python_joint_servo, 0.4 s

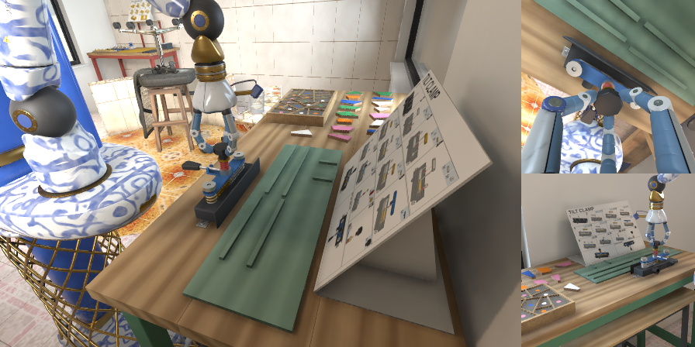R joints -16 10 5 119 -1 51 110, 404 129 983, 0 0 -100, 2 -100 0, 36, tips 0 -26 146, 23 13 146, -22 13 146. Torso joints 522. Base. Camera 703 -356 1246, -34 79 -52, 93 36 -6
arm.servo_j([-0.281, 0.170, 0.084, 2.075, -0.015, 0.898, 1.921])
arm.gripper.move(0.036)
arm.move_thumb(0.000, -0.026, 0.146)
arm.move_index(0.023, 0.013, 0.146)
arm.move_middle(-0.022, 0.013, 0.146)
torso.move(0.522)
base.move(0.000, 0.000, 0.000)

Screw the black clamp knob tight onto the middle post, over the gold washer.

arm.servo_j([-0.294, 0.168, 0.070, 2.075, -0.012, 0.900, 2.038])
arm.gripper.move(0.021)
arm.move_thumb(0.000, 0.000, 0.133)
arm.move_index(-0.008, -0.005, 0.126)
arm.move_middle(0.006, -0.008, 0.127)
